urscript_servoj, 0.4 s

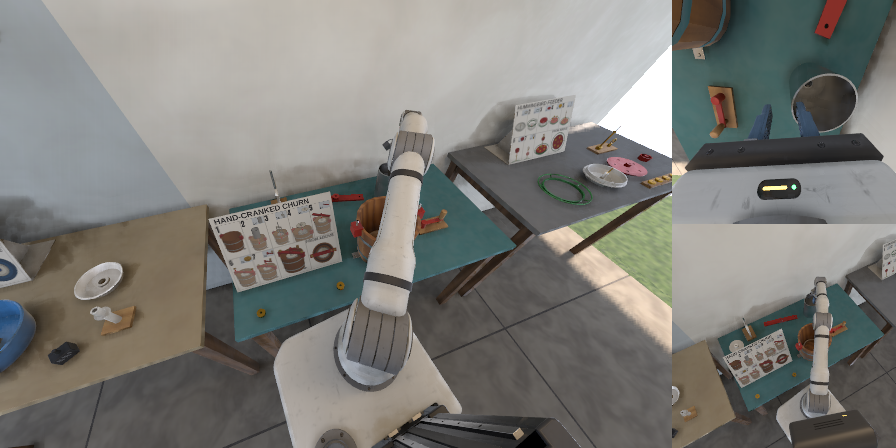R joints 41 63 46 0 71 47, 610 -482 943, -1 1 -100, 100 4 -1, 34. Torso joints 538. Base. Camera -7 117 1564, 57 -27 -77, -43 -90 0
servoj([0.7193, 1.1014, 0.8114, -0.0025, 1.2456, 0.8117])
rq_move(176)
set_torso([0.538])
set_base([0.000, 0.000, 0.0000])

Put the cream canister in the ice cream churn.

servoj([0.7135, 1.1577, 0.7147, 0.0002, 1.2780, 0.8515])
